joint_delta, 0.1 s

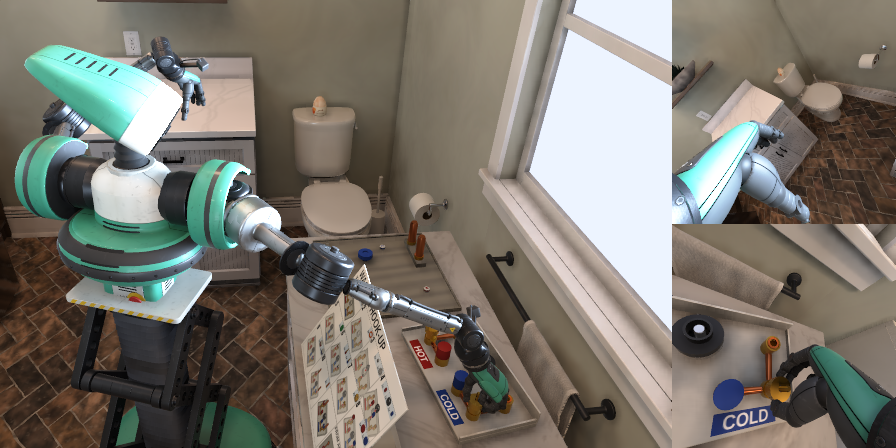R joints 91 127 -121 60 94 -41 30, -53 -822 871, 0 21 -98, -5 -98 -21, 29, tips 14 25 124, 24 69 126, 6 68 125, -10 40 64, -21 40 57. L joints 93 32 -56 104 62 -108 59, 489 83 1237, 0 0 -100, -100 0 0, 96, tips 15 12 123, 21 -106 124, 4 -106 125, -13 -107 122, -28 -104 102. Torso joints 312. Base. Camera -918 -646 1884, 81 16 -56, 22 -97 4

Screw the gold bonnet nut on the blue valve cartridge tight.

R422451492512457453850485t502512497i499493499m500494498r500500498l500499499 B500500500
